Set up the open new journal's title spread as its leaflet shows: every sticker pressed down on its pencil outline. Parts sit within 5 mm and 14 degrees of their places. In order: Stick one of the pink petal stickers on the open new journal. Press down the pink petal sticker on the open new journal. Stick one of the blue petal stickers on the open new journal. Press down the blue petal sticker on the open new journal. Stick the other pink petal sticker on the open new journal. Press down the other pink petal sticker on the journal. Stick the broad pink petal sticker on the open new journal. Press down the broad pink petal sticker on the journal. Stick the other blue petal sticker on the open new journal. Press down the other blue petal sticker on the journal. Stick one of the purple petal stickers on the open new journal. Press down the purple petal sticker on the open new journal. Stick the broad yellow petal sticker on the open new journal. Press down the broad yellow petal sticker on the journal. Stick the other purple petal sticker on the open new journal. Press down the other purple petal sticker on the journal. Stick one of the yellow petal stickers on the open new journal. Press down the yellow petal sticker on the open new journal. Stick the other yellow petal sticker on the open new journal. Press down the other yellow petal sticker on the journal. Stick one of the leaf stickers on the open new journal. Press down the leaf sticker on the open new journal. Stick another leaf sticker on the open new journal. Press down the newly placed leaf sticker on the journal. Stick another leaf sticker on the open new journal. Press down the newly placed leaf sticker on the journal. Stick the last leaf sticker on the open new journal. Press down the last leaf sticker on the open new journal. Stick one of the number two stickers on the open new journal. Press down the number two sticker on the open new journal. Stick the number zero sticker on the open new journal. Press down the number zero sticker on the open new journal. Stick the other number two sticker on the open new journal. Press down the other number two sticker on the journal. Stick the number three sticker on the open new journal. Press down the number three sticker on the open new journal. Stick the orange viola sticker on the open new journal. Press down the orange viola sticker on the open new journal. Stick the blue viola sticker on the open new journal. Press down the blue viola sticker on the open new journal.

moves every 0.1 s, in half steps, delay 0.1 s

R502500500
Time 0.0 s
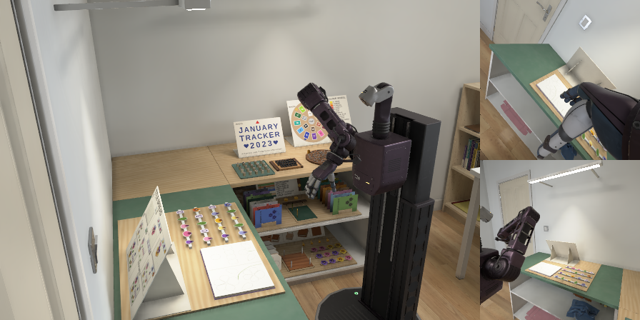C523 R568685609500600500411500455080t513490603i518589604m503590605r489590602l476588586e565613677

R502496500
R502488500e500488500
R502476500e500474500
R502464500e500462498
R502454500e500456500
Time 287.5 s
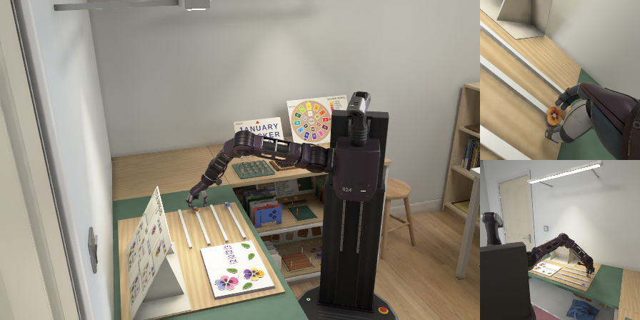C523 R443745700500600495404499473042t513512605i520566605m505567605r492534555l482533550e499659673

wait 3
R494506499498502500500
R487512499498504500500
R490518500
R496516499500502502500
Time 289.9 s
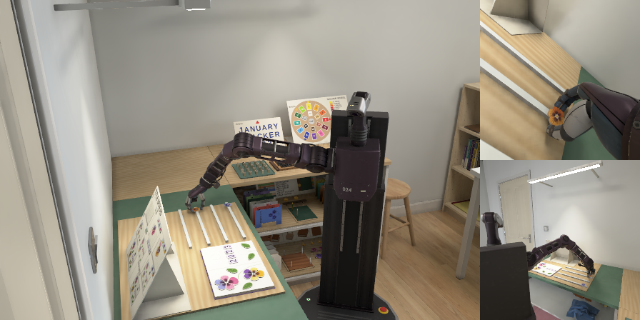C523 R441748700499600494403498475032t513517604i520562605m505562605r492534553l482533548e498662675

R504480499
R504486499
hold
hold
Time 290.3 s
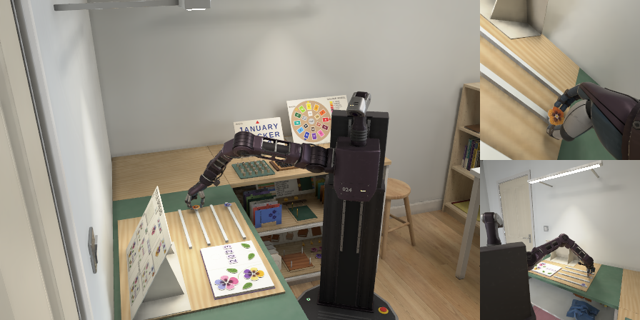C523 R441745700499600494403498475032t513517605i520561606m505562605r492534552l482533548e499660673

hold
R503486485500504498500
R503472469500510498500
R508458443498520498500
R514452421496528499500e530442438
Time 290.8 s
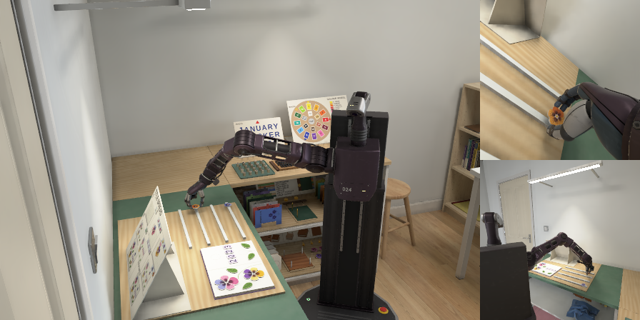C523 R441742696500600494402499480032t513517605i520561606m505562605r492534552l482533548e500657670

R525452398494534499500
R536458382494536499500
R549468375494536499500
R559476375492532500500
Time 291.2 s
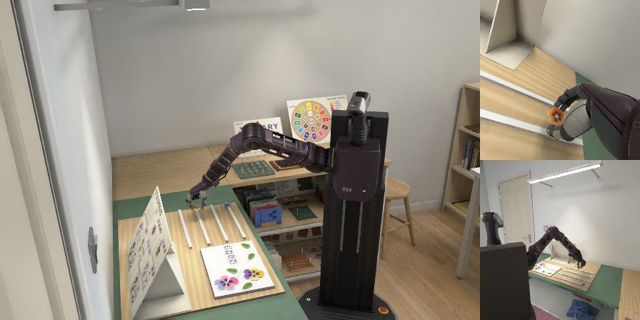C523 R446733674498599490400498504032t513517605i520561606m505562605r492534552l482533548e508645654

R569486376492524500500t501503500i499497499m500499500
R577494381492518500500
R584502386492510502500e581496413
R588508389492500502500e585502420
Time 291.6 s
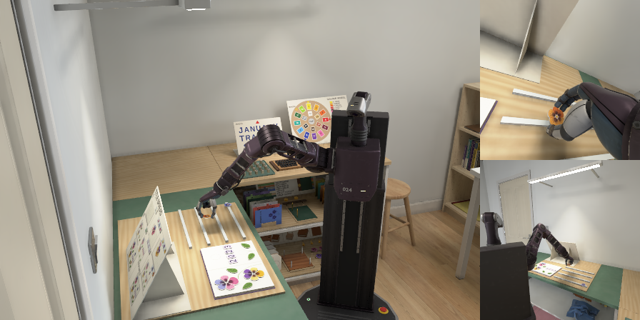C523 R460730649495599485402498521032t513517605i520561605m505562605r492534552l482533548e523640632

R594516394492488500500e586514424
R597522401492478500500e584524433
R596532414492468500500e572532444
R590540425492460500500e557542451
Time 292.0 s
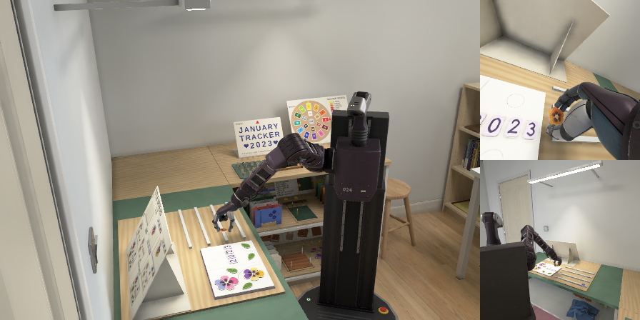C523 R479734628495598479401498511032t513517605i520561605m505562605r492534552l482533548e541643616

R574542443494460499500e535544464
R557540459496464499500
R539534473496472499500
R525526484498480498500
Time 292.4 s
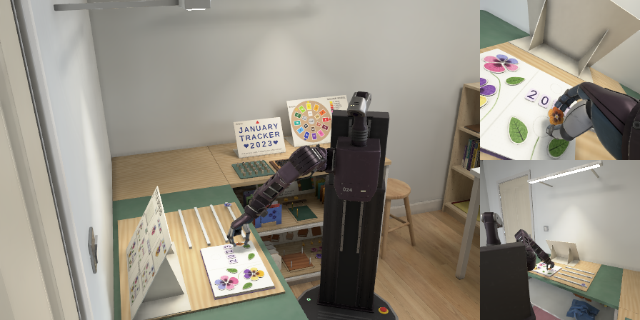C523 R492742617501597476401498488032t513517605i520561605m505562605r492534552l482533548e551652607

R513518493
R506514499
R502508502
R502506502
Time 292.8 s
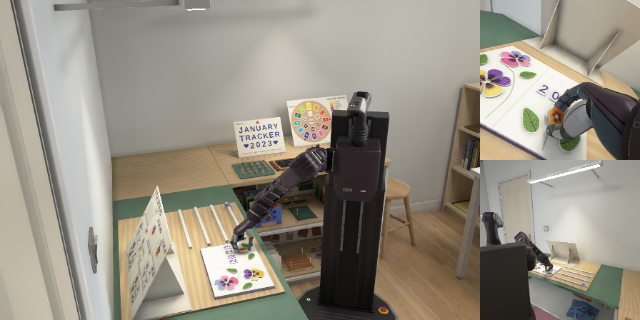C523 R495746615504597475402499480032t513517605i520561605m505562605r492534552l482533548e551657605

hold
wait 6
R500500502
hold
hold
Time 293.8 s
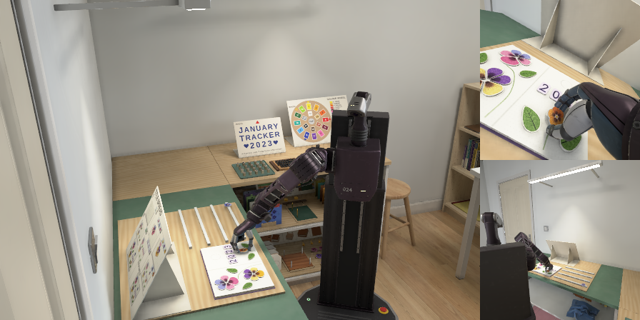C523 R495747615504597475402499480032t513517605i520561605m505562605r492534552l482533548e551658605

hold
R502498502t500502500i500499500
Rt500501500i500500501
Rt500498500i500502500m500502500
Rt500496500i500504500m500504500
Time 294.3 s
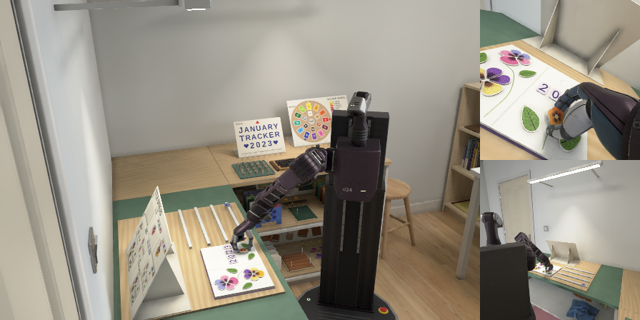C523 R495747615504597475402499480032t513517605i520562606m505562605r492534552l482533548e551658605

hold
Rt500497500m500502500r500500501
Rr500500502l500500501
hold
R502496502
R502490502r500500501l500500501
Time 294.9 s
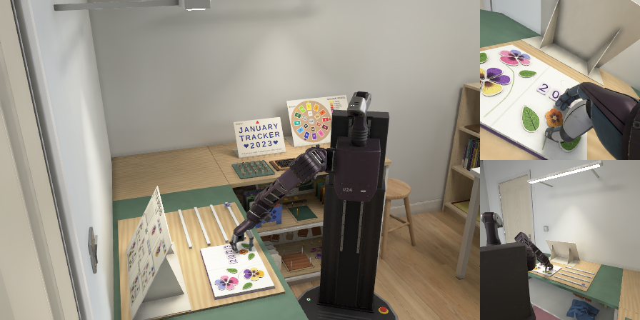C523 R495747615504597475402499480040t513513605i520565605m505566605r492534554l482533548e551658605

R502486502r500500501l501500501
R502488502
R500492502
R500494500
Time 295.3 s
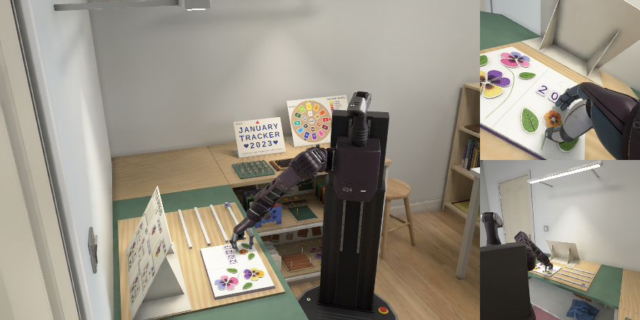C523 R495745615504597475402499480040t513513605i520565605m505566605r492534555l482533549e551656605

hold
R502496500
hold
R502498502
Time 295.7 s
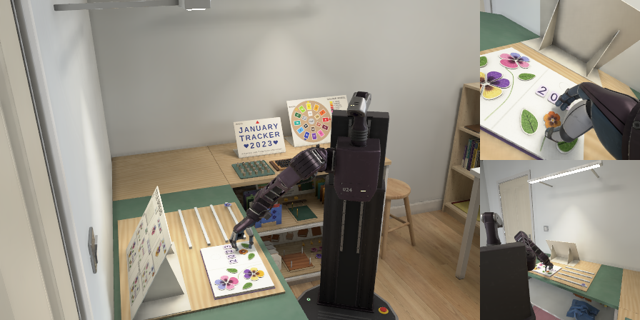C523 R495744615504597475402499480040t513513605i520565605m505566605r492534555l483533550e552655606

hold
hold
R515498501501498494500
R527498500501498487500
R533500499502500483500
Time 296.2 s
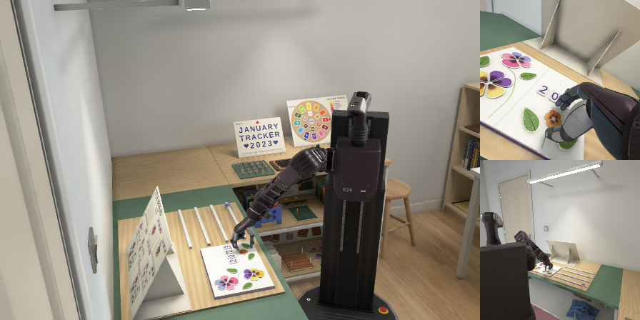C523 R497744615507597475402501479040t513513605i520565605m505566605r492534555l483533550e552654606

R531504500503500485500
R520510500502500489500e488490509
R509516502
hold
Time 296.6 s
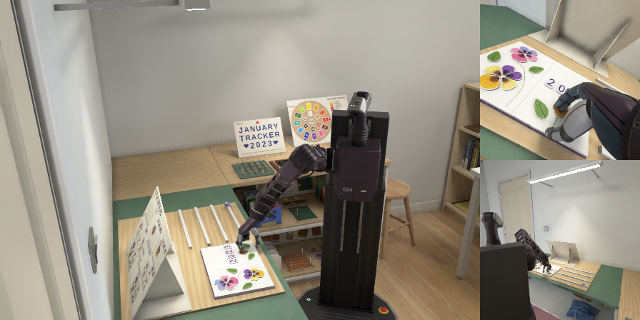C523 R501746615515596476403510479040t513513605i520565605m505565605r492534555l483533550e551651608

hold
R504496501m499502502
R504486501
R502474500
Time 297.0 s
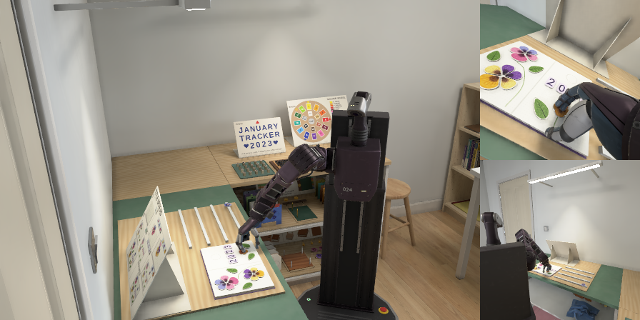C523 R502746615515596477403510479040t513513605i520565605m505566605r492534555l483533550e550651608

R502468500
R502476502m500499500
R502486502
hold
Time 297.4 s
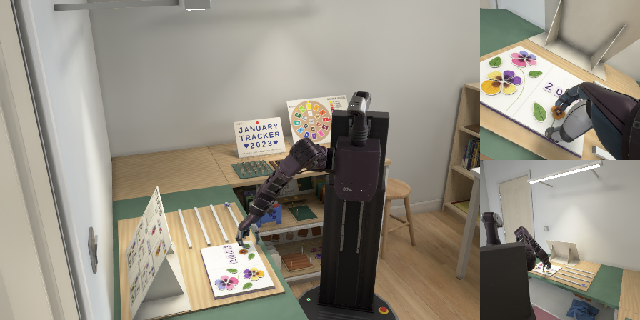C523 R502741615515596477403511479040t513513605i520565605m505566606r492534555l483533550e552646610

hold
hold
R499486513500496502500i500501500m500501500
R494474530502494502500
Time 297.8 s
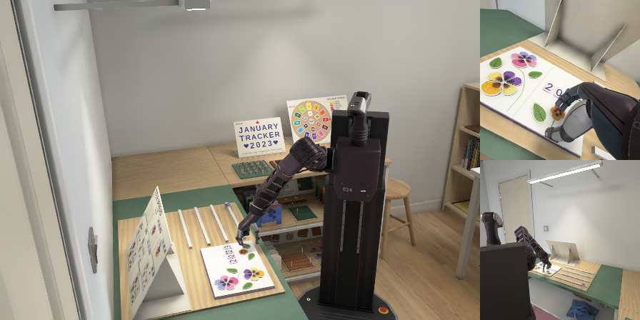C523 R502740615515596477403511479040t513512605i520565605m505566606r492534555l483533550e552645610

R487462554503490503500
R482458576503486503500e456464540
R474458596505484505500e437468550
R467464614506482507500e424476557
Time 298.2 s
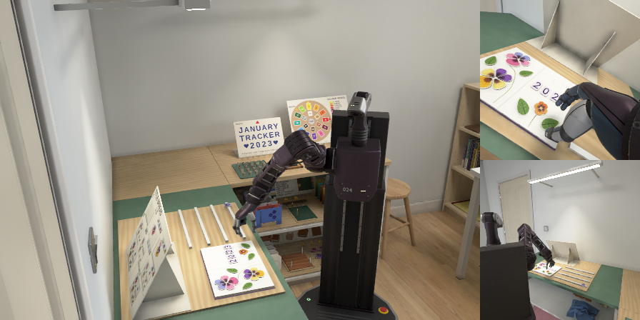C523 R498733627515597480405509471041t513512605i520566605m505567606r492534555l483533550e547640615

R465474620506484507500e415490561
R465482622506486507500e412498568
R465490622508490507500e415508570
R465498622506492507500e417516571
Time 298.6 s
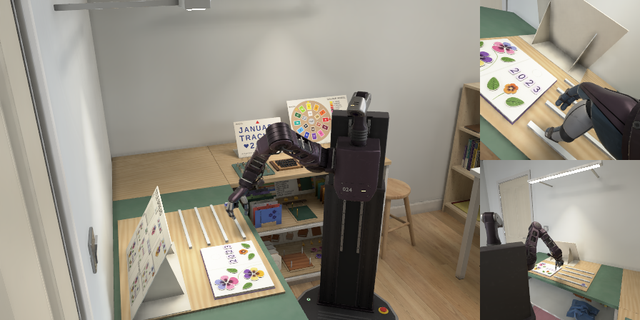C523 R491728652512598485408505461041t513512605i520566605m505567606r492534555l483533550e531637628

R466504624506496509500e420510595
R468512628506500509500e427512606
R472520627506504509500e437512614
R475528622508508507500e445524606
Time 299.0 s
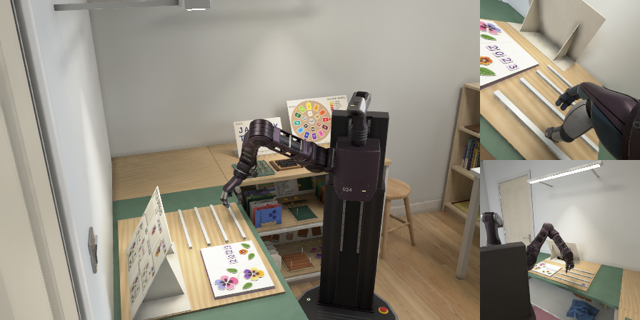C523 R484729677507599489409502460041t513512605i520566605m505567606r492534555l483533550e515639646

R480538615508512507500e451540593
R484546608506514507500e457548587
R489548590506514507500e469544582
R494544569505512505500e477540564
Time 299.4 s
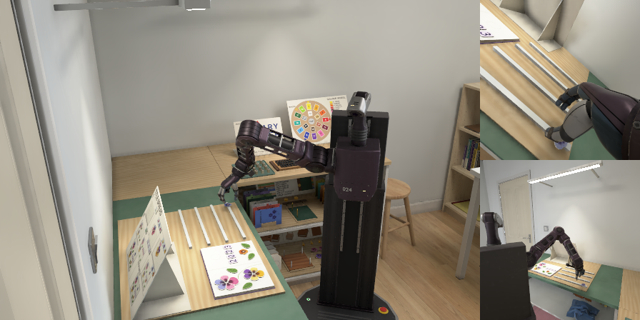C523 R480738701502600492406500467041t513512605i520566605m505567606r492534555l483533550e505646667

R499534543503510503500e484532538
R499522525
R500512510502504502500
R501506504
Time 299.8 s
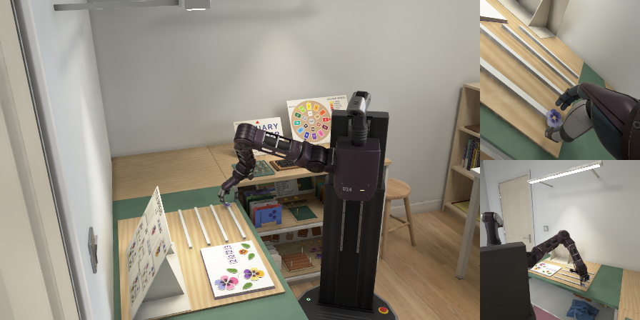C523 R479744710500600494404498472041t513512605i520566605m505567606r492534555l483533550e501653677

hold
R500500500
hold
hold
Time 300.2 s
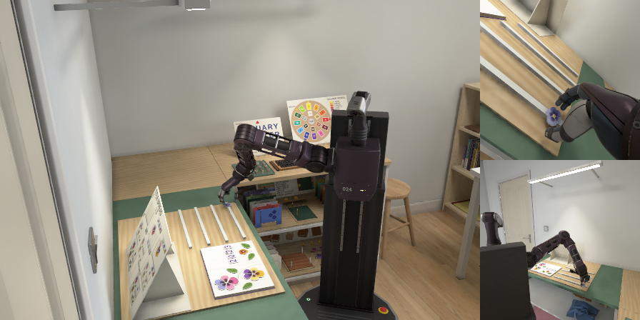C523 R479745710500600495404498473041t513512605i520566605m505567606r492534555l483533550e501653677

hold
hold
hold
R501498496
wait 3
R496506499
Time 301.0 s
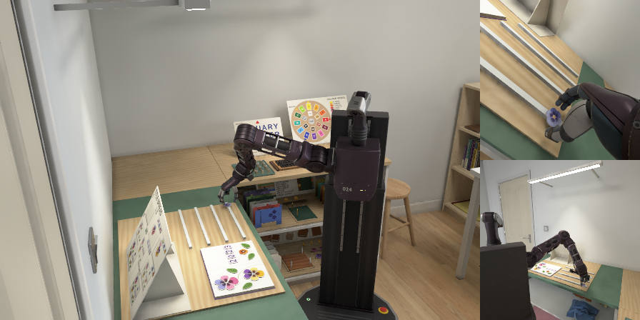C523 R479745710500600495404498473041t513512605i520566605m505567606r492534555l483533550e501653677

R491512498
R491516498
R496516499
R500512498
